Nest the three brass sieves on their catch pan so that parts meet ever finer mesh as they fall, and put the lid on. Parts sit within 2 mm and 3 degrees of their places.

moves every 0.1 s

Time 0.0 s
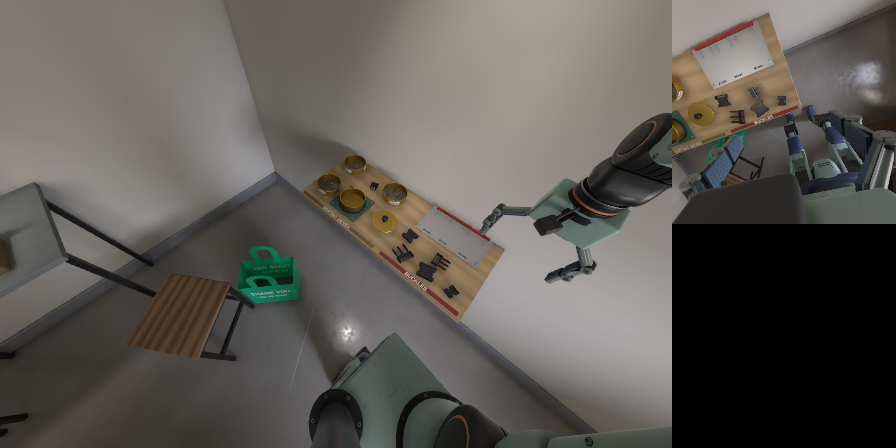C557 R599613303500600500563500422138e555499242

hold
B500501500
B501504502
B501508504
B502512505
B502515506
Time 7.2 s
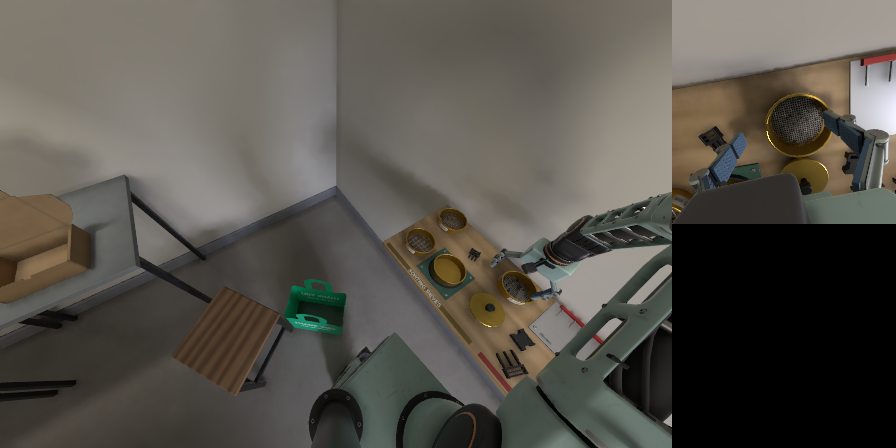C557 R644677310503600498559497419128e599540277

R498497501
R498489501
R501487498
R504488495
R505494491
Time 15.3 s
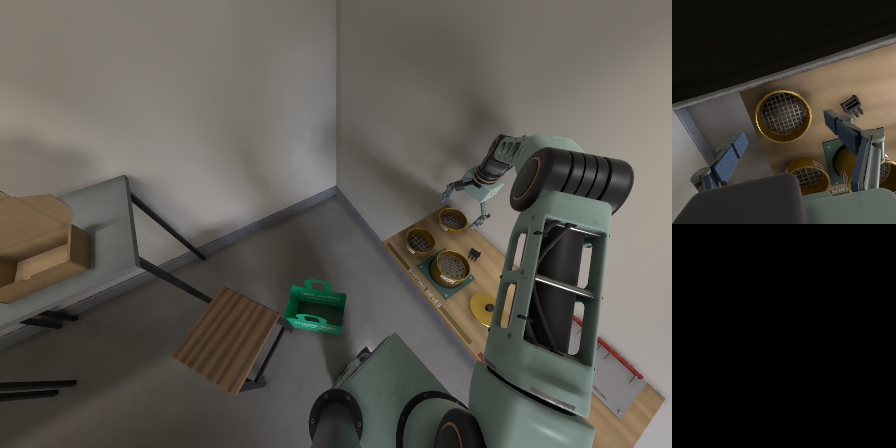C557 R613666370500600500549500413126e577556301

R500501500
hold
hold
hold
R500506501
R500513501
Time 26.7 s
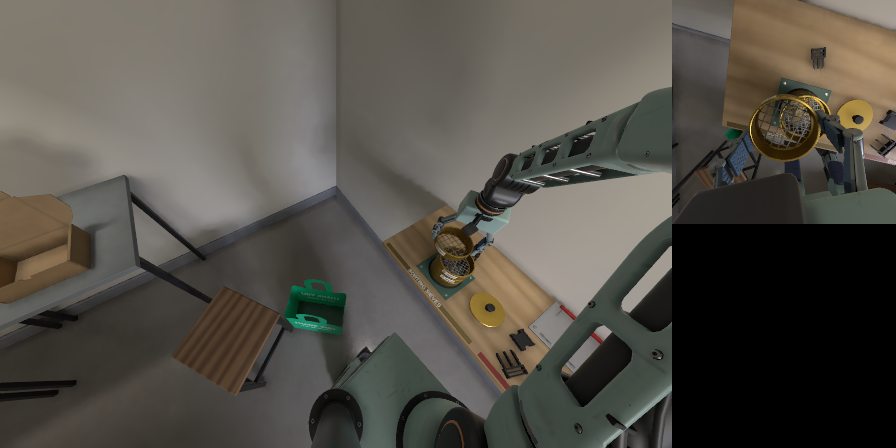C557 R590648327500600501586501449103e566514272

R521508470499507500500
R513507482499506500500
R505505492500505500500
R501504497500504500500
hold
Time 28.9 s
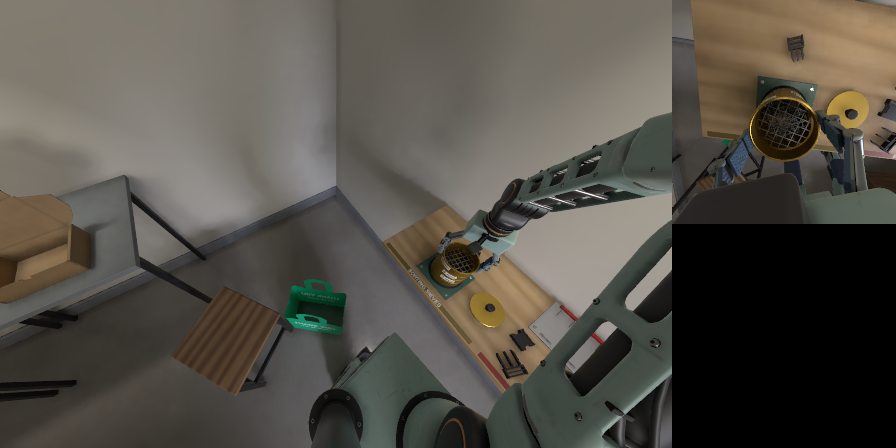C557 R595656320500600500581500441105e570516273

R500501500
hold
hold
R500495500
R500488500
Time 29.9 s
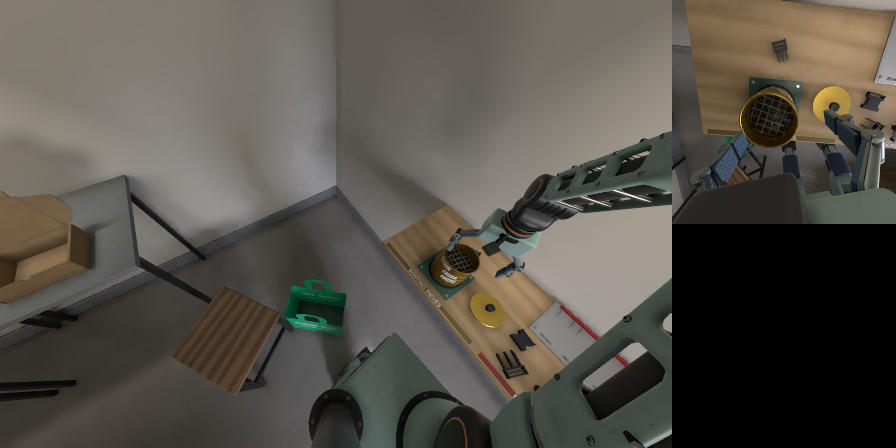C557 R600647313500600500577500436126e569511264

R532494459500505500500
R532501457499505500500
R531511458499505500500
R524520468499505500500
R516525479500505499500
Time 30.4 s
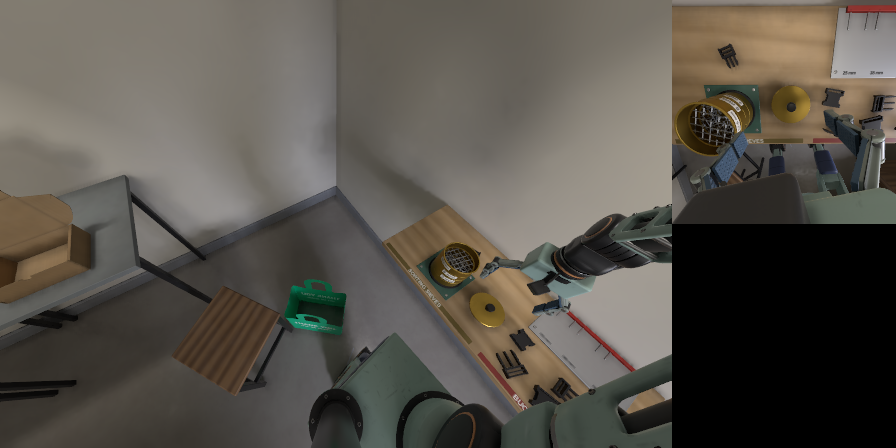C557 R616650292500600500571500429126e577510257

R507527490500505499500
R502526497500505500500
R501523500499505500500
R500519500500504499500
R500512500500503499500
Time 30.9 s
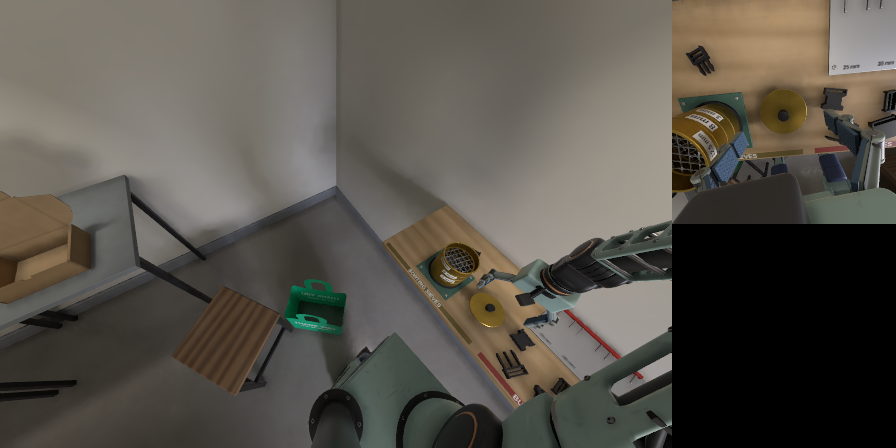C557 R618663289500600500564500423126e584517262

R500506499
R500502500
hold
hold
R500506501500500500460
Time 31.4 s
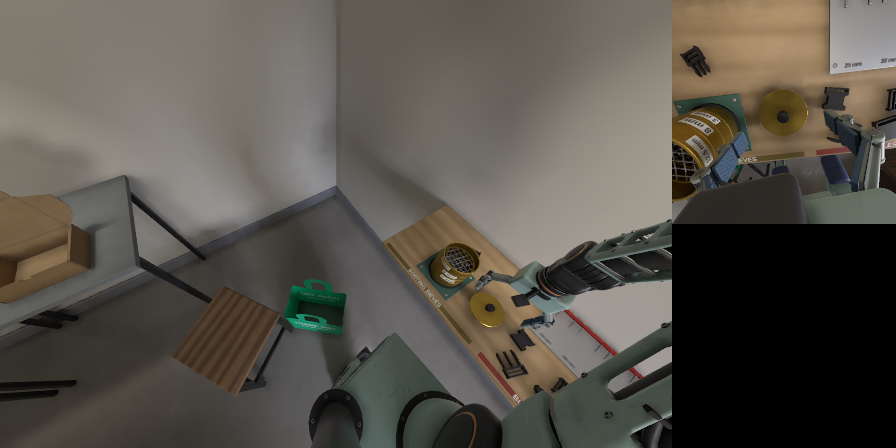C557 R618665289500600500563499422126e585518263

R500513501501500500460
R500518501501500500460
R500520500500500500460
R500517501500500500460
R500513501500500500460
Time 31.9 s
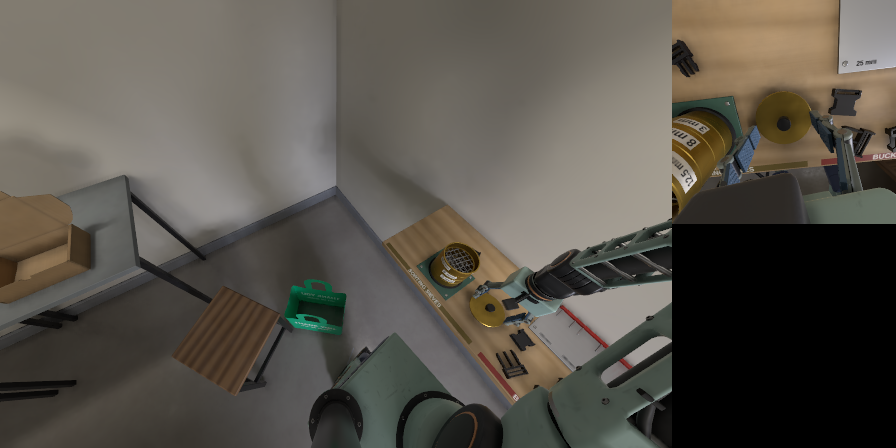C557 R618674289500600500563500422081e590523267

R500508500500500500471
R500505499
hold
hold
hold
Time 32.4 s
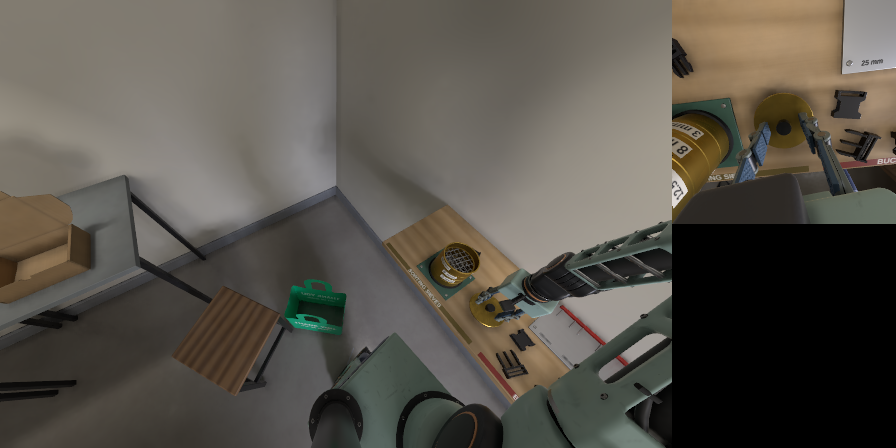C557 R618676289500600500563500422052e591525268

R500500500500500500461
hold
hold
hold
hold
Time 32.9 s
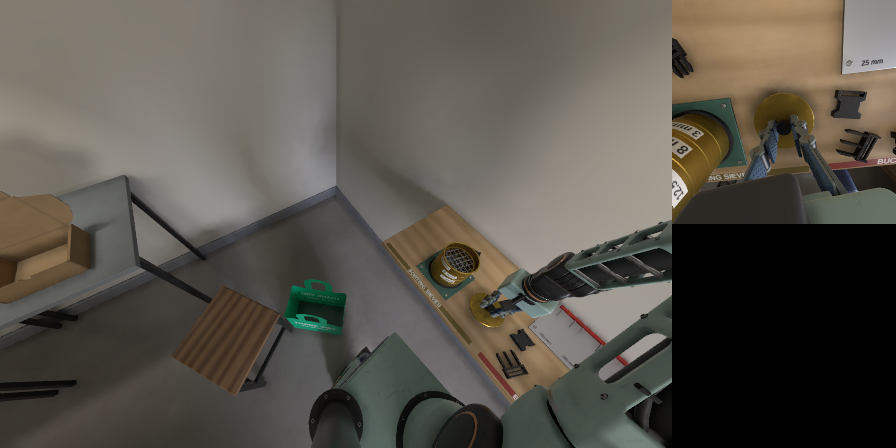C557 R618676289500600500563500422022e591525268

hold
R500494500
R500484500
R500471500
R500458500
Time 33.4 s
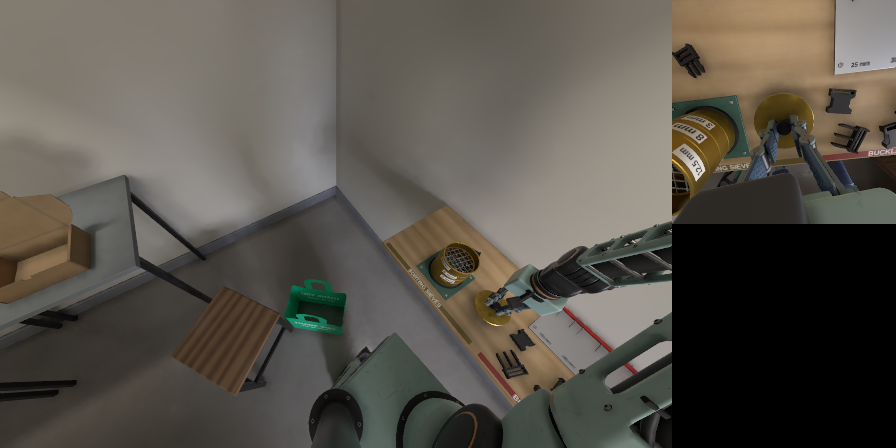C557 R618667289500600500563500422022e588521265

R499450502
R496447504
R490451511
R483458522
R477470532
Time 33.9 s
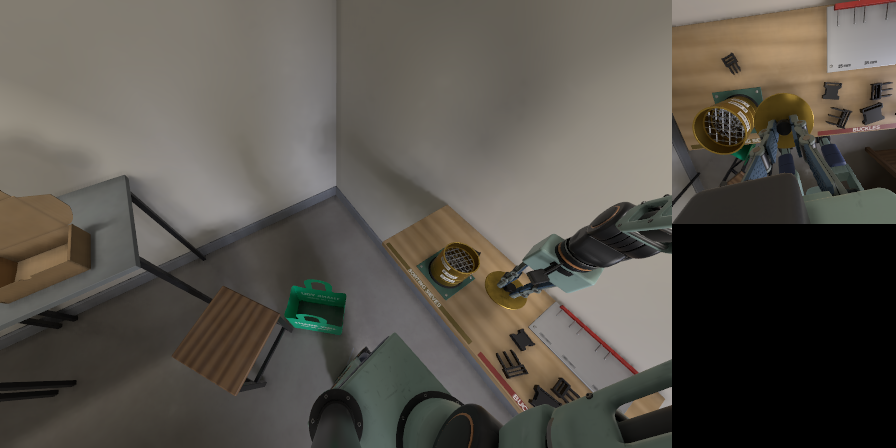C557 R614643294500600500563500422022e571507255

R473486537
R471496539
R471500539
R474501534
R478503529501500501500
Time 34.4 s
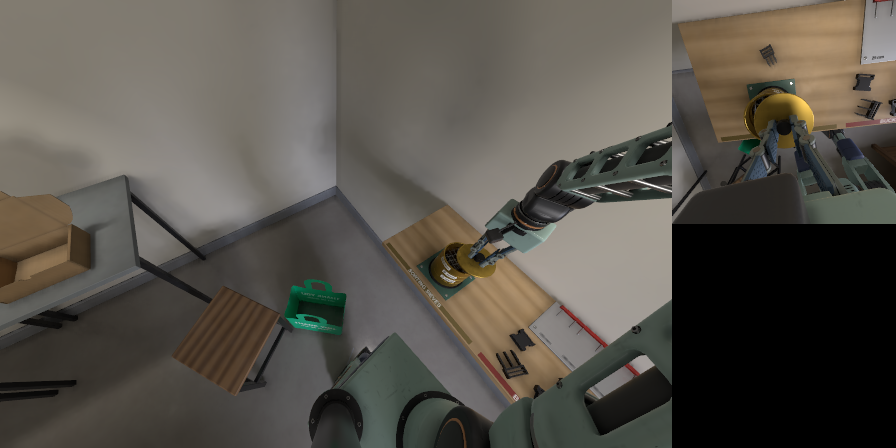C557 R598640316500600499563499423022e565508262

R484504521
R492505511
R498504503
hold
R500500500
hold
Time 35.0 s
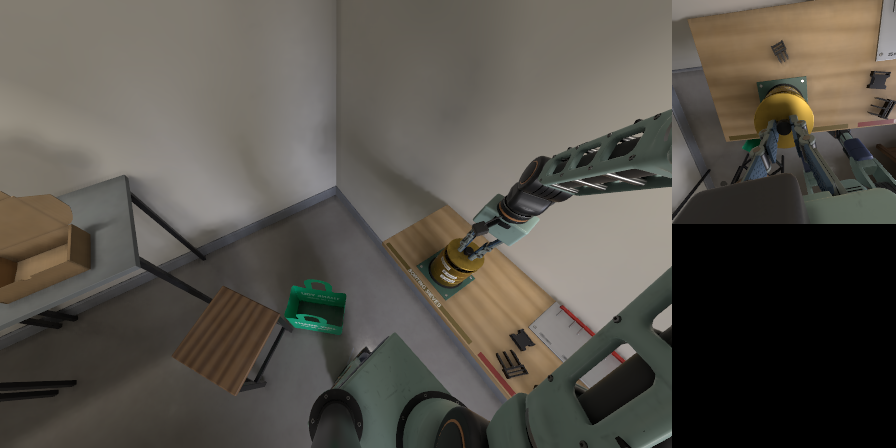C557 R595642320500600500563500422022e565510266

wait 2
R500501499
R500503499
R500505499500500499500
R500505500
R500505500
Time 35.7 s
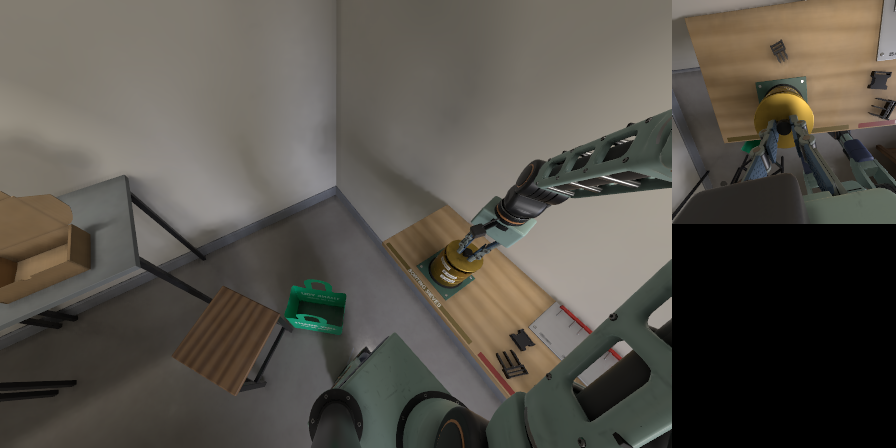C557 R595644320500600500563500422022e565511267

R500505500
R500506500
R500506500
R500505500
R500504500
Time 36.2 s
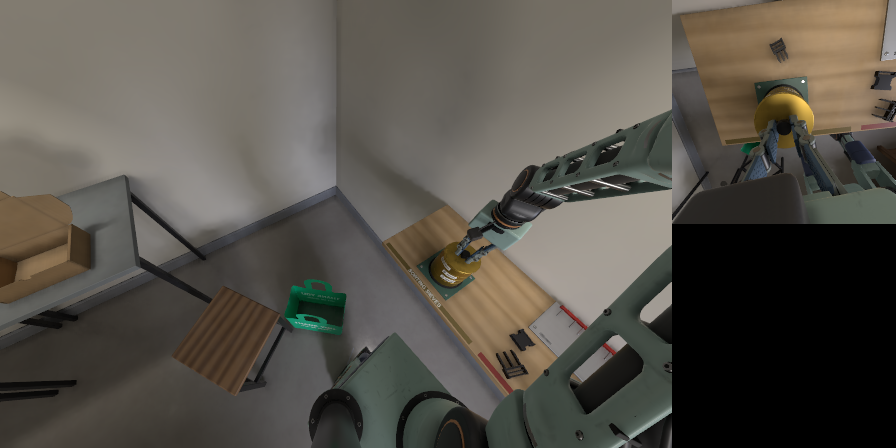C557 R595647320500600500563500422022e566512269

hold
R500502500
hold
hold
R500500500
hold
hold
hold
R500500500500500500538
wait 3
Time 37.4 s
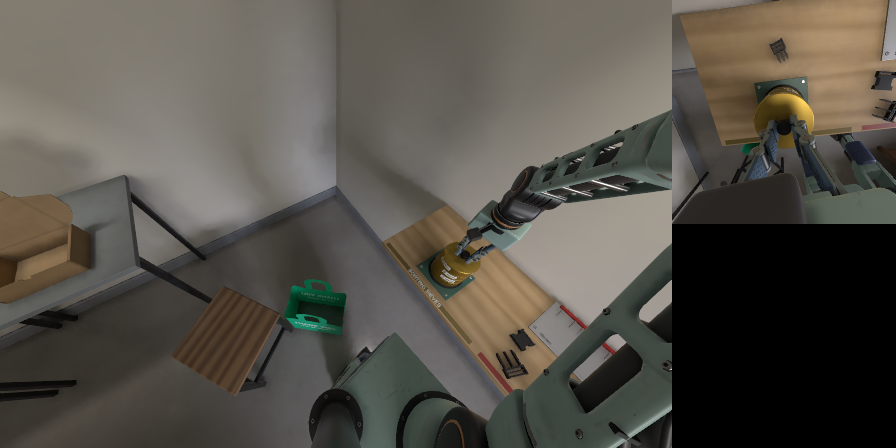C557 R595647320501600500563500422024e566512269

hold
hold
hold
hold
R500499500
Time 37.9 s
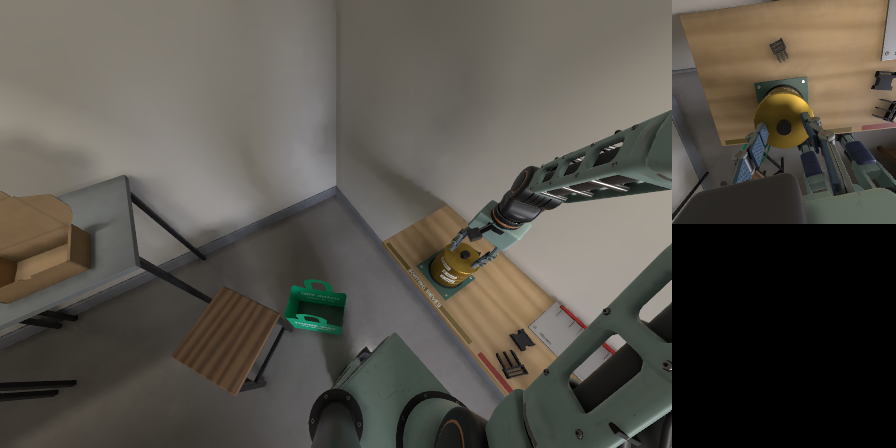C557 R595647320501600500563500422060e566512269

R500492500
R500483500
R498474496
R495469491
R492467486
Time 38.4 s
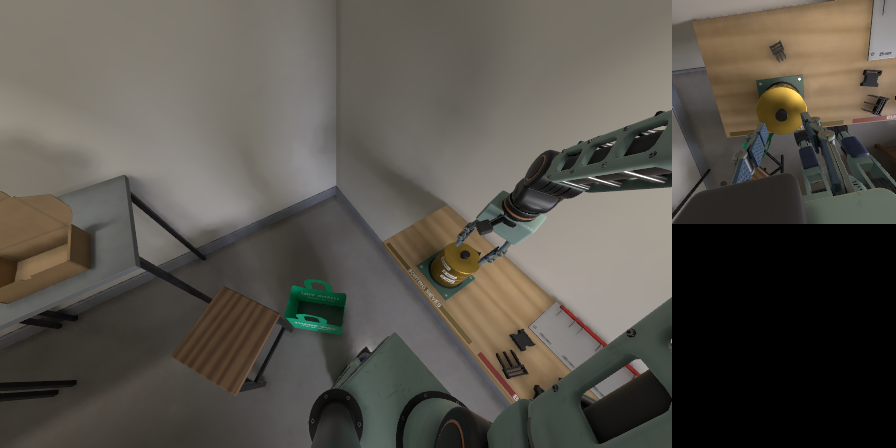C557 R594637318501600500563500422060e562507262

R490469481499500501500
R491476483
R494485490
R497492496
R499496499
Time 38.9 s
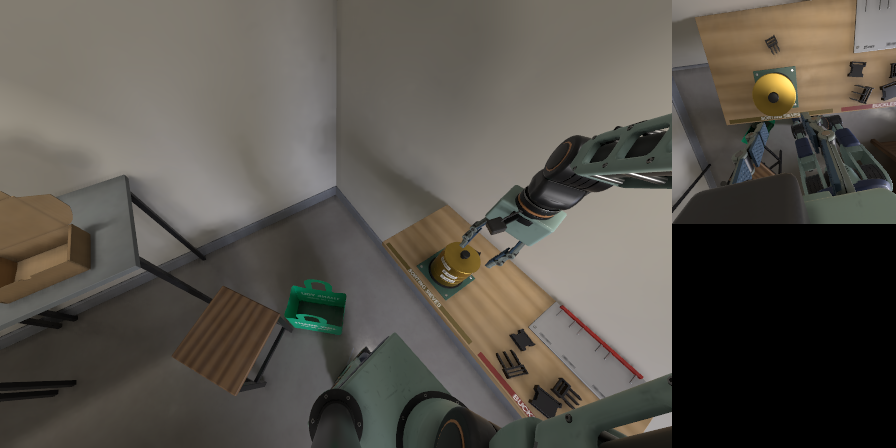C557 R590625311500600500563500422060e557502251

hold
R500499500
hold
hold
hold
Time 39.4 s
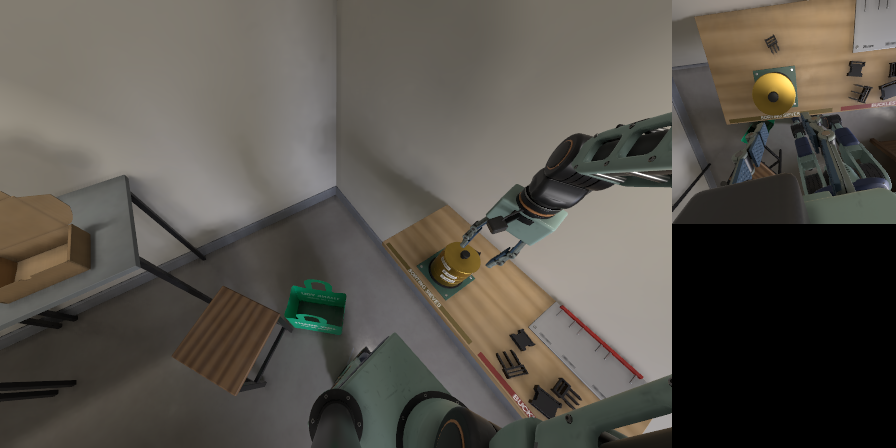C557 R590625311500600500563500422060e556501251

hold
hold
hold
hold
hold
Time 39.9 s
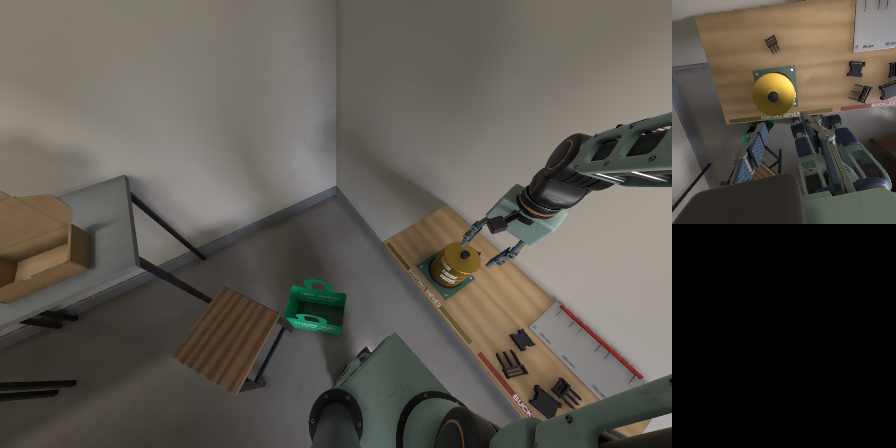C557 R590625311500600500563500422060e556502251

done
